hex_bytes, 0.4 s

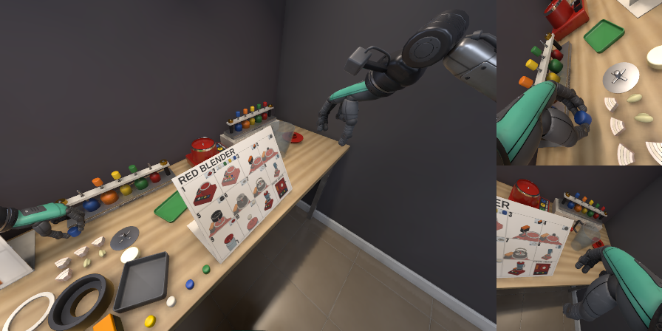R 218 205 387, -1 100 -1, -26 1 97, 63, tips 15 7 125, 24 85 125, 6 85 125, -10 40 66, -22 39 59. L -564 496 280, 1 100 1, -50 2 -87, 17, tips 15 -32 124, 24 -64 125, 7 -64 125, -10 -42 56, -22 -41 51. Base. Head 0 36. Camera 571, 0 63 78, 100 0 0

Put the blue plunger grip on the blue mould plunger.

80080080080080080058680080080080080080080080080080080080080080080080B7FE80A800800800F97800800800800800800800800800800800800800800800800800800800800
